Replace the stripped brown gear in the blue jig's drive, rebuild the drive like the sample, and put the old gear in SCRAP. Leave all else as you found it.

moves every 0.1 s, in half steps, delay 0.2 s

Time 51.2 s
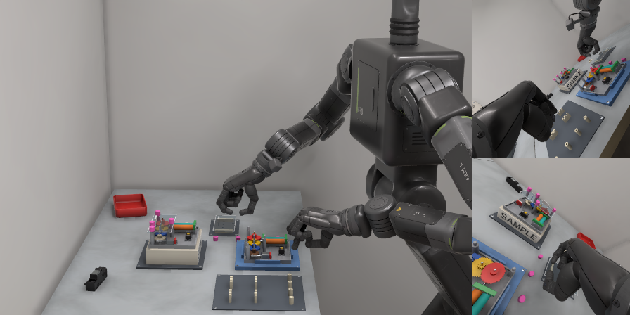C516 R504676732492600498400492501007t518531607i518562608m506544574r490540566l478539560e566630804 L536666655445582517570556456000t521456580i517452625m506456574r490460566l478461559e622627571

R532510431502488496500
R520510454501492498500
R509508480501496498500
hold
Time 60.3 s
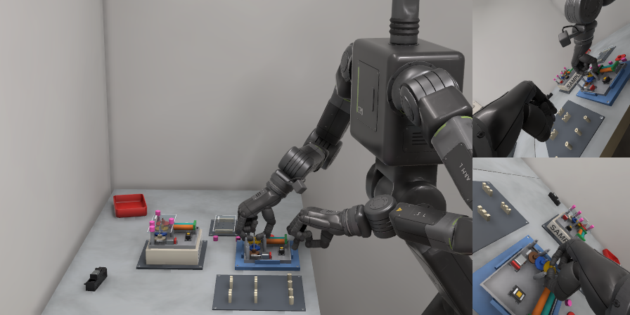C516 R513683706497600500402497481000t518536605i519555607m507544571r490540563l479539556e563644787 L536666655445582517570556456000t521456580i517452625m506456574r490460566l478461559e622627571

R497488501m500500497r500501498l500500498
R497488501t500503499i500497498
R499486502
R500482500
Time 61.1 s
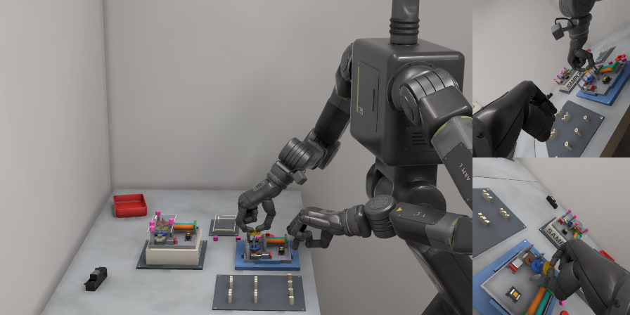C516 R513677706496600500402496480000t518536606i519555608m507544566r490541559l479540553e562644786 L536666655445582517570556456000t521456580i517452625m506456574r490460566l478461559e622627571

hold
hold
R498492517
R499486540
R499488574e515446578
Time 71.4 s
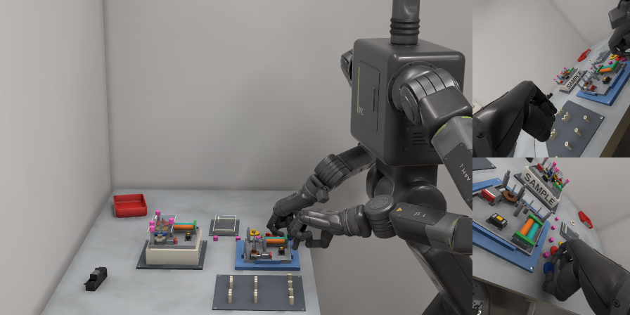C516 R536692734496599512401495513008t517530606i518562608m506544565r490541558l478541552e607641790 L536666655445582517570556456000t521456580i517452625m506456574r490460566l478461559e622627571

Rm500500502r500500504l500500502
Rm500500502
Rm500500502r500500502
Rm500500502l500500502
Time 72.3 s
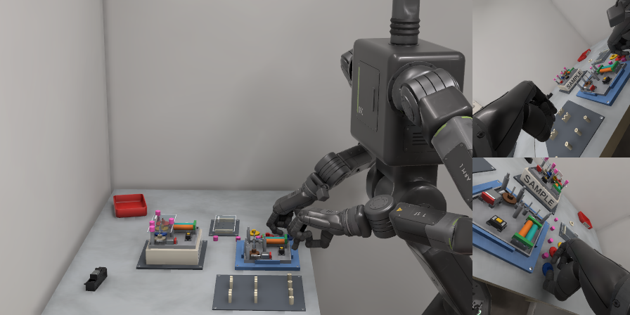C516 R536690734496599512401495513006t518532606i518562608m507544574r490540566l478540559e607641790 L536666655445582517570556456000t521456580i517452625m506456574r490460566l478461559e622627571

R486454479
R488474480
R492488489
R496496498
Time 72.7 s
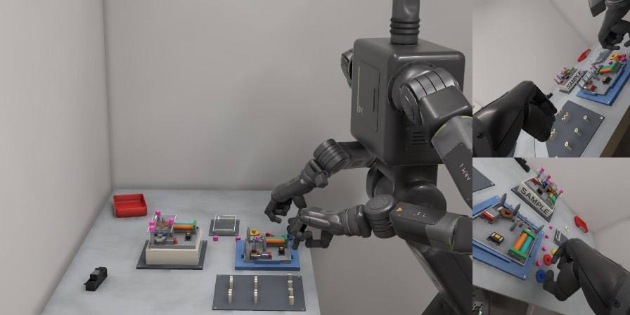C516 R534680731496599512401495513006t518532606i518562608m507544574r490540566l479539560e604643788 L536666655445582517570556456000t521456580i517452625m506456574r490460566l478461559e622627571

hold
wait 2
Rt500497505i499504506
Rt500485514i497517515
Rt500471518i497533516
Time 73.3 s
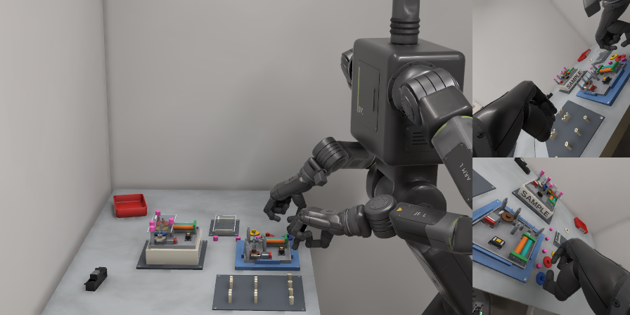C516 R534679730496599512401495513006t518532606i518562608m507544574r490540566l479539560e604645786 L536666655445582517570556456000t521456580i517452625m506456574r490460566l478461559e622627571

Rt500466512i499534509
Rt499472503i500525500
Rt498484499i501511498
Rt498491499
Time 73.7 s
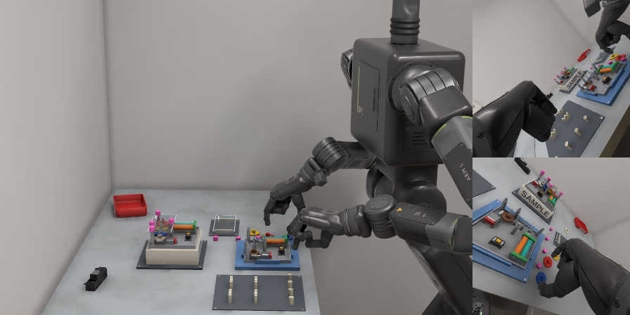C516 R534679730496599512401495513049t518505625i514594626m507544575r490540566l479539560e604645786 L536666655445582517570556456000t521456580i517452625m506456574r490460566l478461559e622627571

hold
hold
hold
hold
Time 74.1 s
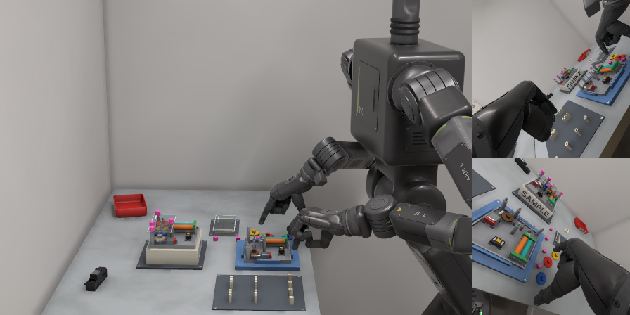C516 R534679730496599512401495513071t516489623i515606624m507544575r490540566l479539560e604645786 L536666655445582517570556456000t521456580i517452625m506456574r490460566l478461559e622627571

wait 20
R493496501500496500500t500508502i500492502
R487494500500494500500t500513502i500487502
R480490499498492499500t500516501i500484501
R476486499498490499500t500512500i500488500
R470482493498486499500t499510500i500490500
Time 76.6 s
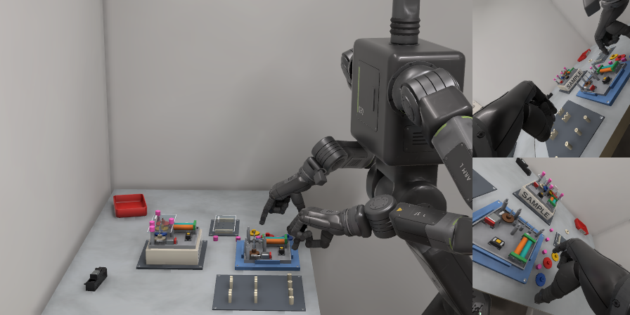C516 R533679730496599512401495511062t516494624i515598625m507544575r490540566l479539560e602644787 L536666655445582517570556456000t521456580i517452625m506456574r490460566l478461559e622627571

R464480488498486499500t499511500i500488500
R461480479498488499500t500513500i500488500
R461480475500488500500t500511500i500489500
R463480467500488500500t500509500i500488500
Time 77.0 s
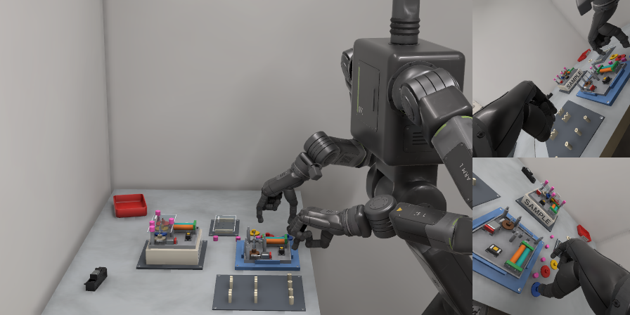C516 R527676728496599510400495503039t515509625i515583626m507544575r490540566l479539560e596645787 L536666655445582517570556456000t521456580i517452625m506456574r490460566l478461559e622627571

R468482463499486497500t500509500i500488500
R471486457499486497500t500509500i500494500
R476490456498488499500t500510500i500494500e457516470
R478492452497488501500t500503499i500494499m500500499l500500499
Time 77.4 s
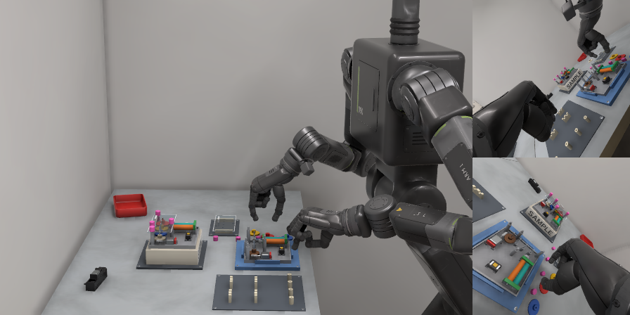C516 R520672722495599510400496494019t515522625i515567626m507544575r490540566l479539560e588650782 L536666655445582517570556456000t521456580i517452625m506456574r490460566l478461559e622627571

R481494451498488499500t500501500i500497500m499500500l500501500
R483494450498486499500t500501499i500498499l500501500
R486498450498488499500t501507498i501495498m500500499r500500499l500500499
R489500451498488499500t500501500i500501500m501500500r499500500l500499500
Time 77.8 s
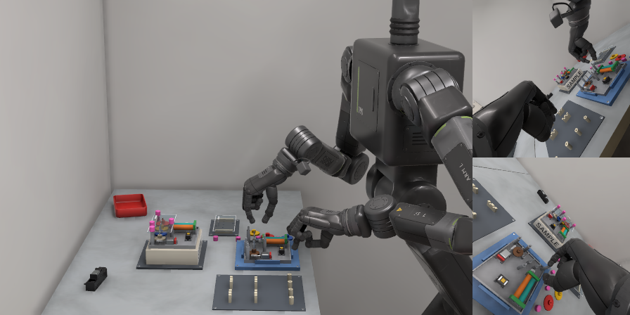C516 R516671713495600508401496486008t515529624i515561625m506544574r490540566l479539559e579653775 L536666655445582517570556456000t521456580i517452625m506456574r490460566l478461559e622627571

R491504452498488499500t500503500i500497500m500500499
R494506456498486499500t500506499i501494499m500500497r500500498l500500498
R494508460498486499500t501511497i502489496r500500497l501500497
R495510470498488499500t499498501i499505501m500500501r500500501l500500501
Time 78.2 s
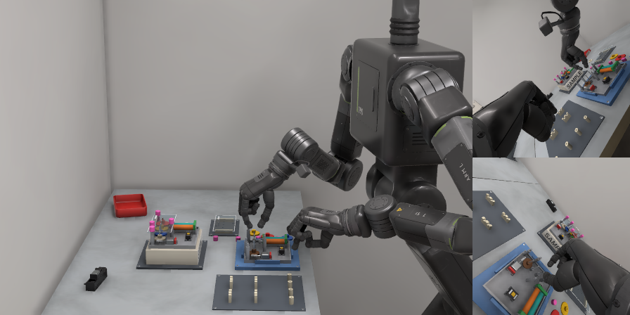C516 R514671703495600507403497477005t515532624i516560625m507544574r490540565l479539559e575655768 L536666655445582517570556456000t521456580i517452625m506456574r490460566l478461559e622627571

R496512478498488499500t499494502m500500502r500500502l500500502
R498510487498490499500l500500502
R497510494498492499500m500500501r500500501
R498506499
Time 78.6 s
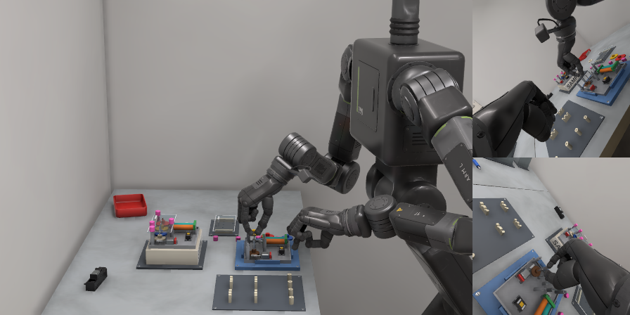C516 R513673696495600506405497469001t515535624i516558625m506544573r490540565l478539559e572656765 L536666655445582517570556456000t521456580i517452625m506456574r490460566l478461559e622627571

R497502501499498502500
hold
hold
hold
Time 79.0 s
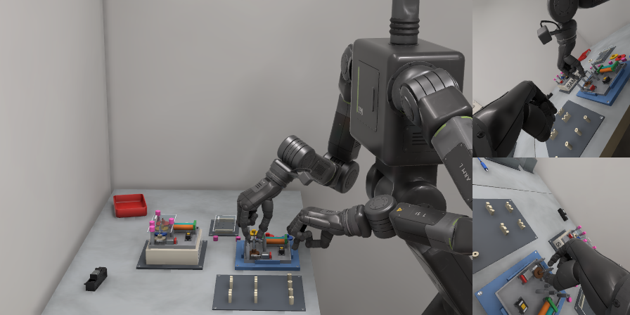C516 R513674695495600505406497465006t515532624i515561625m506544574r490540566l478539559e572656766 L536666655445582517570556456000t521456580i517452625m506456574r490460566l478461559e622627571

R497516501
R498532499
R500540500
R499536502
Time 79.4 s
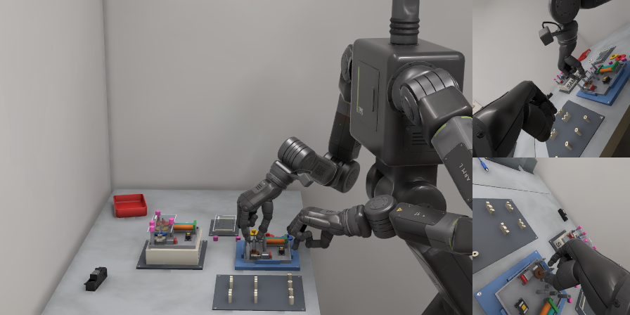C516 R513676695494600505406496465006t515532624i515561625m506544574r490540566l478539559e573656767 L536666655445582517570556456000t521456580i517452625m506456574r490460566l478461559e622627571

R499526502
R497516501t500504500i500497500
R497508501t500506500i500495500
Ri501495500
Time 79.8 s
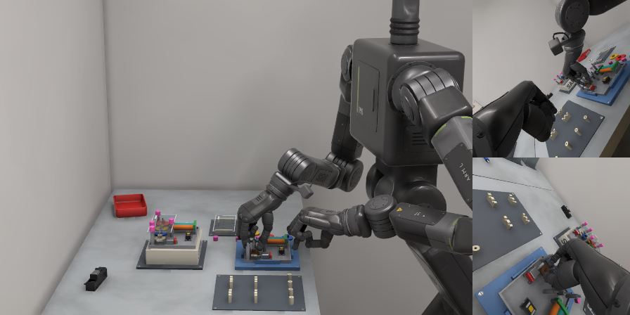C516 R513682695494600505406496465006t515532625i515561625m506544574r490540566l478539559e575655768 L536666655445582517570556456000t521456580i517452625m506456574r490460566l478461559e622627571

R499504502t501501500i501494500
Rt501502500
R497504501501500498500t501506498i501494498m500500499r500500499
Rt501509497i501492496m500500497r500500497l501500497
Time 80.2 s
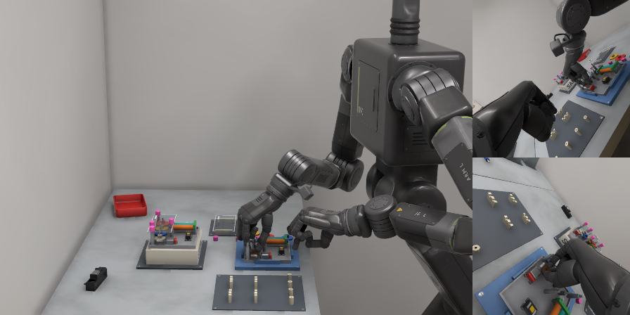C516 R513683695494600505406496465001t514535625i516557626m506544574r490540566l478539559e576655768 L536666655445582517570556456000t521456580i517452625m506456574r490460566l478461559e622627571

hold
Ri501492497m500500497r500500497
Rm500500497r500500497l501500497
hold
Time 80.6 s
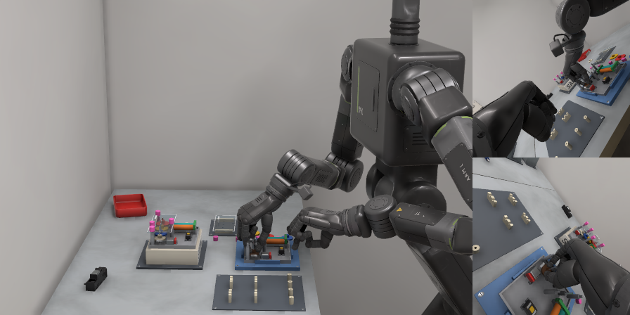C516 R513683695495600505406497465001t514535624i516558626m506544572r490540563l479539557e575656768 L536666655445582517570556456000t521456580i517452625m506456574r490460566l478461559e622627571

Rm500500497r500500497
R499500502m500500497r500501497l500501498
R499494502
R499488502m500500497
R497484501e490498502
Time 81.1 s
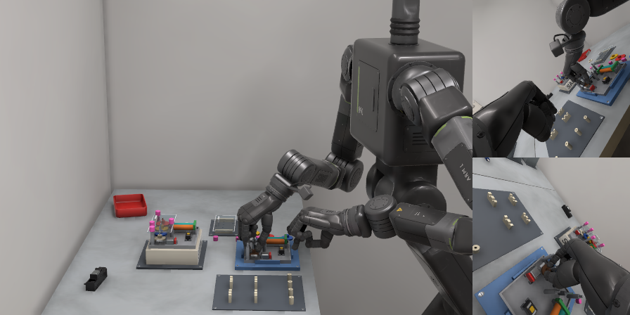C516 R513683695495600505406497465001t514535624i516558626m506544568r490540560l479539554e575656768 L536666655445582517570556456000t521456580i517452625m506456574r490460566l478461559e622627571

R497482501r500501499l500501499
R497484501
R499484502
R499484502
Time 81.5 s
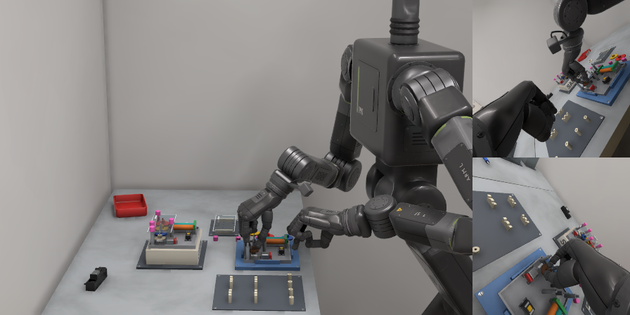C516 R513681695495600506406497465001t515536624i516558626m507544565r490541559l479540553e574655768 L536666655445582517570556456000t521456580i517452625m506456574r490460566l478461559e622627571

R497484501
R497484501
R497484501
R497482501
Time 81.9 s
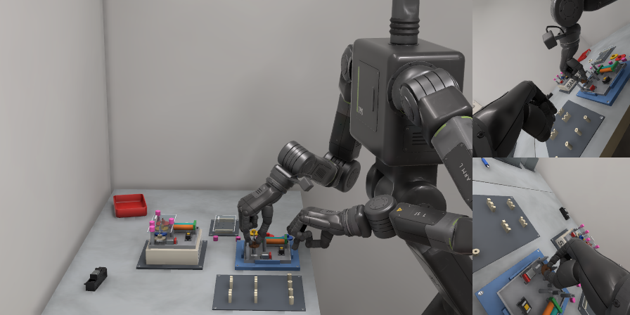C516 R513677695495600506406497465001t515536624i516558626m507544565r490541558l479541552e573655767 L536666655445582517570556456000t521456580i517452625m506456574r490460566l478461559e622627571

R497482501
R499480502
R499484502
hold
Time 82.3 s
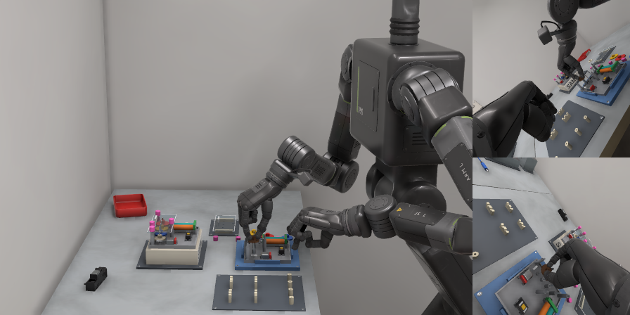C516 R513674695495600506406497465001t515536624i516558626m507544565r490541558l479541552e572655766 L536666655445582517570556456000t521456580i517452625m506456574r490460566l478461559e622627571

hold
hold
R494482503500502500500
R485462510500506500500
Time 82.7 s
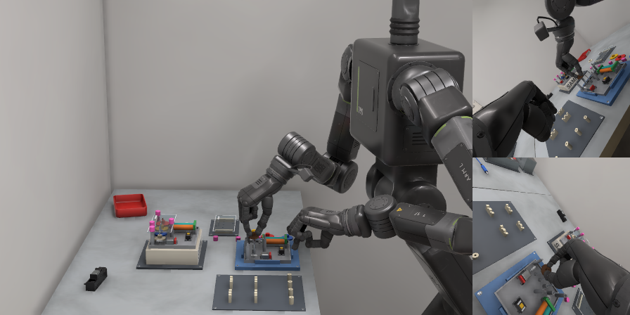C516 R513672695495600506406497465001t515536624i516558626m507544565r490541558l479541552e571656766 L536666655445582517570556456000t521456580i517452625m506456574r490460566l478461559e622627572

R464442529500508500500
R445440548500510500500
R428444564500512500500
R420456571500514500500
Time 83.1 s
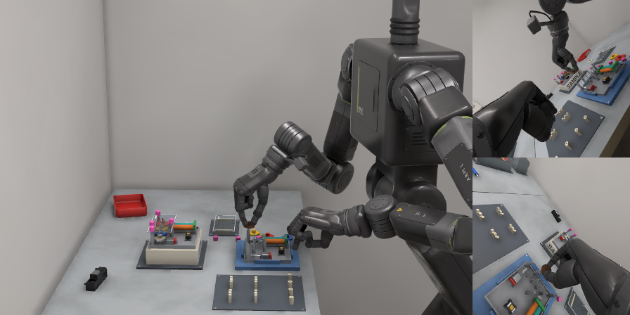C516 R509664699495600506405497469001t515536624i516558626m507544565r490541558l479541552e568655764 L536666655445582517570556456000t521456580i517452625m506456574r490460566l478461559e622627572

R415468575500514500500
R414474577500512500500e457474534
R411480578500512500500e461472536
R411484578500512500500
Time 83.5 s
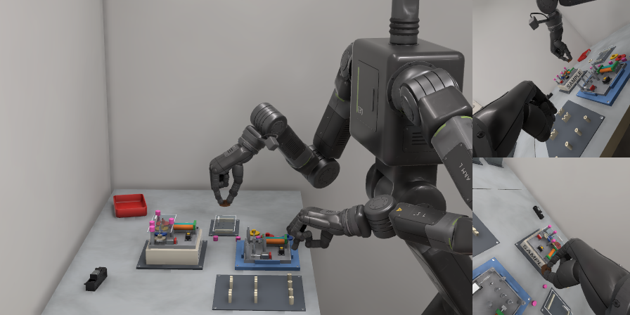C516 R493656712495600506403497478001t515536624i516558626m507544565r490541558l479541552e559652767 L536666655445582517570556456000t521456580i517452625m506456574r490460566l478461559e622627572

R411488578500512500500
R411492578500512500500
R412496576502512501500
R411500578502514501500
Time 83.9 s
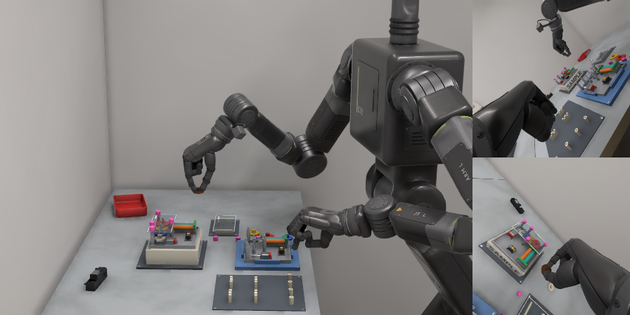C516 R476653728496600506401497485001t515536624i516558626m507544565r490541558l479541552e551647774 L536666655445582517570556456000t521456580i517452625m506456574r490460566l478461559e623627572

R411502578499514502500
R412506576499512502500
R412510576499512502500
R412512576502512501500
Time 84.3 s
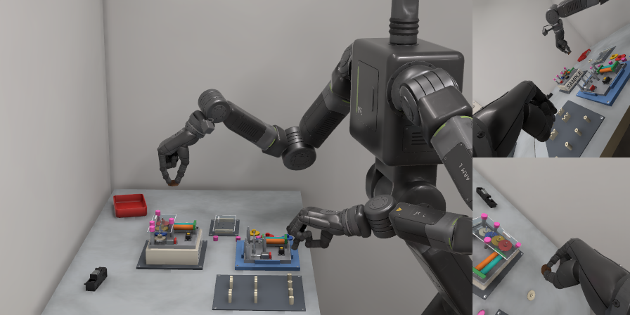C516 R459653743497600506400497494001t515536624i516558626m507544565r490541558l479541552e545642777 L536666655445582517570556456000t521456580i517452625m506456574r490460566l478461559e623627572

R415516575502512501500
R415520575502512501500
R416526573501514503500
R417532571501514503500
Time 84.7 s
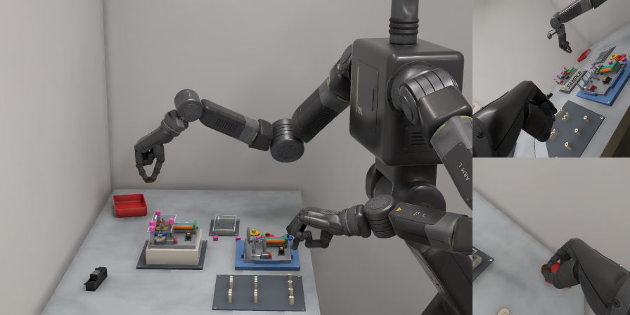C516 R442656759498600507400498502001t515536624i516558626m507544565r490541558l479541552e538636778 L536666655445582517570556456000t521456580i517452625m506456574r490460566l478461559e623627572

R418542570501512503500
R422550565502512501500
R432562557502512501500
R443570547502512501500
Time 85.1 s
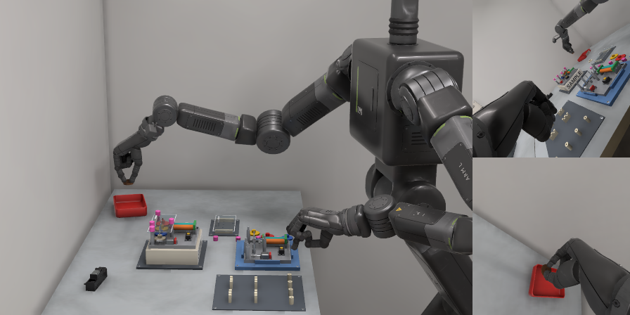C516 R425663773498600507401497511001t515536624i516558626m507544565r490541558l479541552e528629775 L536666655445582517570556456000t521456580i517452625m506456574r490460566l478461559e623627572

R464566529501510503500
R482554513501508503500
R494532503
R498512499
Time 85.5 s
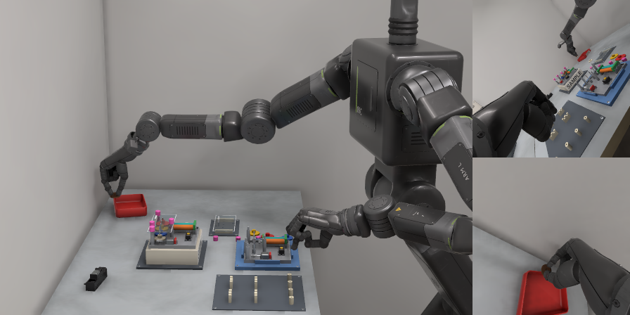C516 R416676782499600506402498519001t515536624i516558626m507544565r490541558l479541552e518620769 L535666655445582517570556456000t521456580i517452625m506456574r490460566l478461559e623627572

hold
R503500499502500501500
hold
hold
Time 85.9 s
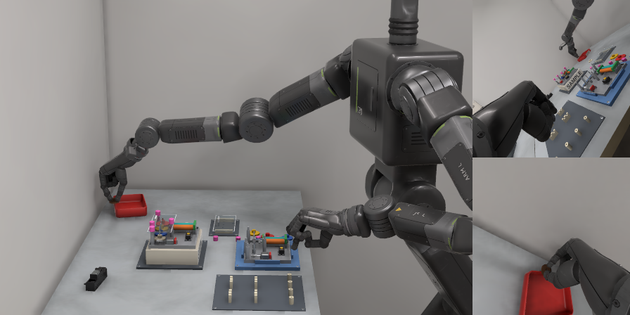C516 R415679782498600507402497520001t515536624i516558626m507544565r490541558l479541552e517619767 L535666655445582517570556456000t521456580i517452625m506456574r490460566l478461559e623627572

hold
R500498500
R502496501
R508492506
R518490517
R533492531
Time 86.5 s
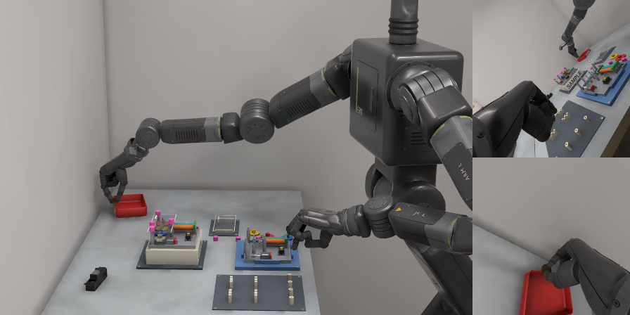C516 R415678782498600508402496520001t515536624i516558626m507544565r490541558l479541552e517620767 L535666655445582517570556456000t521456580i517452625m506456574r490460566l478461559e623627572

R543496539
R539502537
R529508527
R513506514
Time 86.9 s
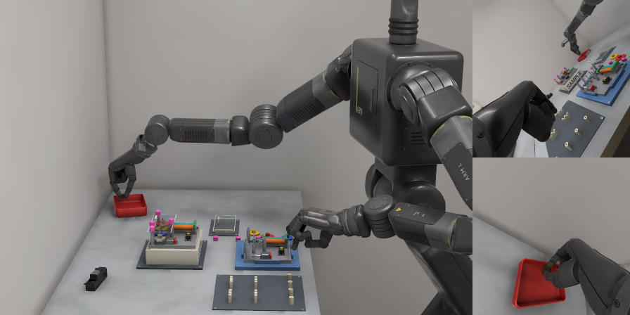C516 R422677788498600508402496520001t515536624i516558626m507544565r490541558l479541552e524625773 L535666655445582517570556456000t521456580i517452625m506456574r490460566l478461559e623627571

R504502505
hold
hold
hold
hold
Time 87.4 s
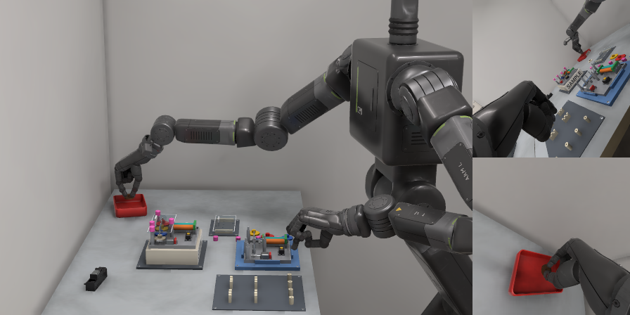C516 R425679791498600508402496520001t515536624i516558626m507544565r490541558l479541552e527627776 L535666655445582517570556456000t521456580i517452625m506456574r490460566l478461559e623627572

hold
R501498498
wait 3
R503514499
R504530497
R502538496
R501532498r499501500
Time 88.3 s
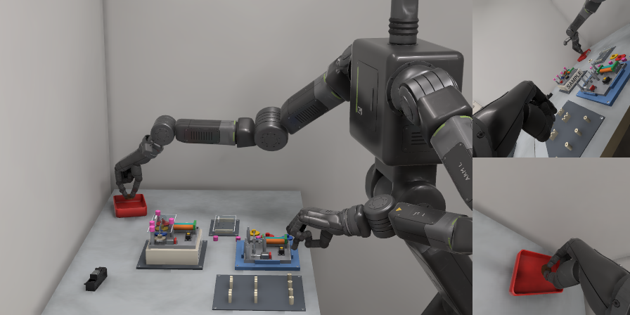C516 R425679791498600508402496520001t515536624i516558626m507544565r490541558l479541552e527628776 L536666655445582517570556456000t521456580i517452625m506456574r490460566l478461559e623627572

R500522500t501506498i501495498m500500502r499500501l500500501
R500512500t500500499i500500499r500500502
Rt500497500i500503500m500499507r500500505l500499504
R499500497t500496500i500504500m500500504r500499504
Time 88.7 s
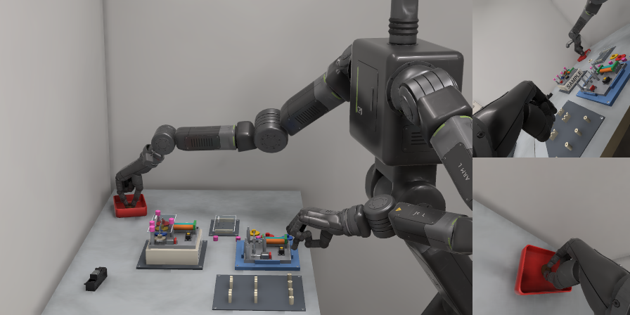C516 R425686791498600507402497520000t515536624i516558626m507544565r490542558l478541552e527628775 L535666655445582517570556456000t521456580i517452625m506456574r490460566l478461559e623627572

Rt500496500
Rt500498500m500500502r500500502l500500502
R500498500m500500502r500500502
Ri499500500r500500502l500500502
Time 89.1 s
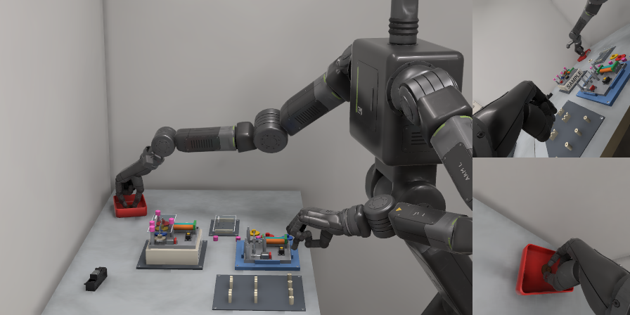C516 R425687790498600508402497520005t515532624i516562625m507544571r490541562l478540556e527628774 L536666655445582517570556456000t521456580i517452625m506456574r490460566l478461559e623627572

R500494500m500500502r500500502
R500486500r500500502
R500474500r500499501l501500501
R500462500
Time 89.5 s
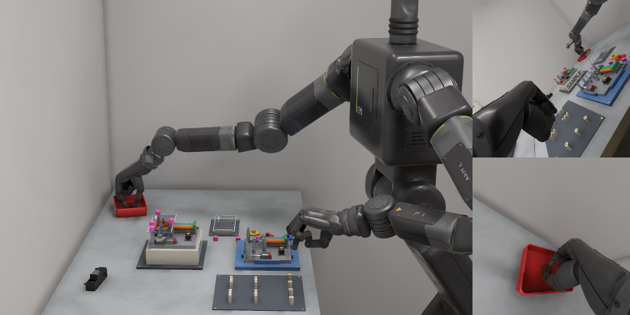C516 R425686790498600508402497520007t515531624i515562626m507544573r490541565l478540558e527628774 L536666655445582517570556456000t521456580i517452625m506456574r490460566l478461559e623627572

R500464500
Rl500499501
hold
R501498498
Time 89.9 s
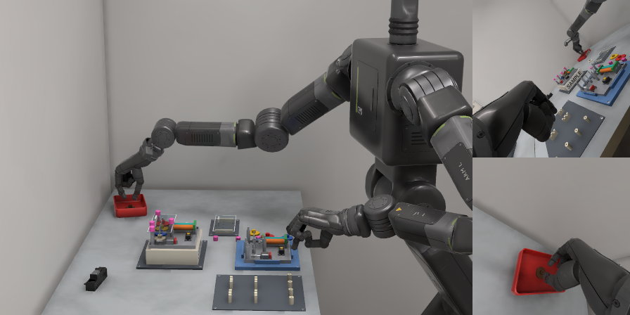C516 R425680790498600508402496520006t515531624i515562626m507544574r490540566l479540559e528628776 L536666655445582517570556456000t521456580i517452625m506456574r490460566l478461559e623627572

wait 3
Rt500496501i500506501
Rt500483503i499520503
Rt500467501i499534500
Rt500463498i500536496
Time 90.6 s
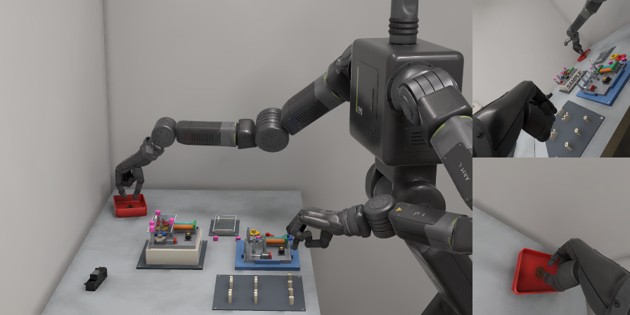C516 R425680790498600508402497520007t515531624i515563626m507544574r490540566l478539560e528628776 L536666655445582517570556456000t521456580i517452625m506456574r490460566l478461559e623627572

Rt500472496
hold
hold
hold
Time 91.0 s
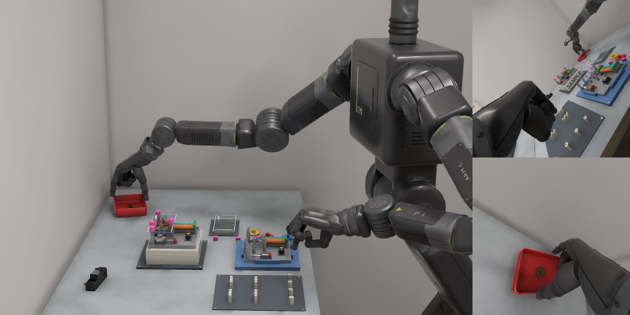C516 R425680790498600508402497520064t515494624i515602624m507544574r490540566l478539560e528628776 L536666655445582517570556456000t521456580i517452625m506456574r490460566l478461559e623627572

hold
hold
R502478496500498500500t500507502i500493502
R506456492498496499500t500513501i500485502
R521434477498494499500t500515500i500482496
